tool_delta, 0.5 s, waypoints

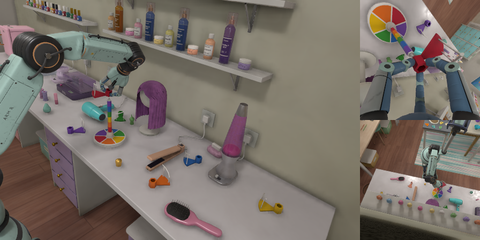R -282 417 1019, -49 79 36, -64 -61 47, 27, tips 0 -21 146, 19 11 146, -19 10 146. Base. Camera 693, 6 46 89, 99 -12 0

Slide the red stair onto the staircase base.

R503505506520515477485t500507497i490496496m510495496 B500500500
